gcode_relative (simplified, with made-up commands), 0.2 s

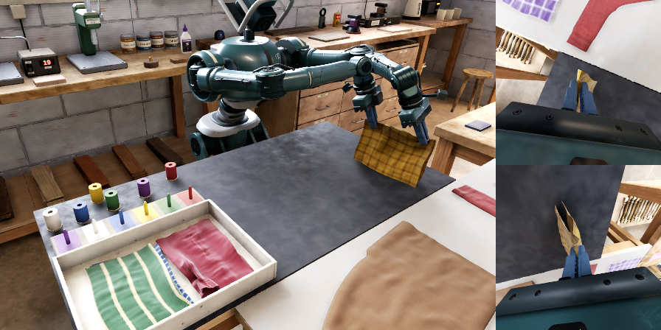R 522 148 153, 29 24 -93, -14 97 21, 2. L 691 170 153, 40 25 -88, 14 -97 -21, 8. Base. Camera 1134 -931 651, -66 56 -50, 64 77 2

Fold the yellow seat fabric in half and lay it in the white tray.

T1 G91 G1 X-3.7 Y10.5 Z16.9 A2.6 B0.5 C2.7 S0.0
T2 G91 G1 X-4.3 Y16.6 Z17.8 A2.5 B-0.1 C2.2 S4.5
